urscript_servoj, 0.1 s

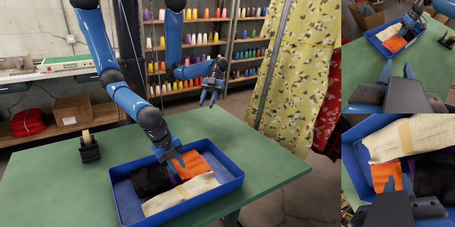R joints -11 28 63 19 -78 10, 628 -40 47, 16 36 -92, 0 -93 -36, 23. L joints 22 -9 121 51 -91 -63, 459 182 178, 50 -64 -58, -79 -62 0, 34. Torso joints 722. Base. Camera 1075 -268 548, -80 36 -49, 41 91 -1
servoj([-0.1838, 0.4899, 1.1005, 0.3391, -1.3652, 0.1781]) # right
rq_move(192) # right
servoj([0.3866, -0.1539, 2.1157, 0.8949, -1.5881, -1.0953]) # left
rq_move(162) # left
set_torso([0.722])
set_base([0.000, 0.000, 0.0000])

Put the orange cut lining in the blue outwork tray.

servoj([-0.1951, 0.4939, 1.1262, 0.2742, -1.4023, 0.1999]) # right
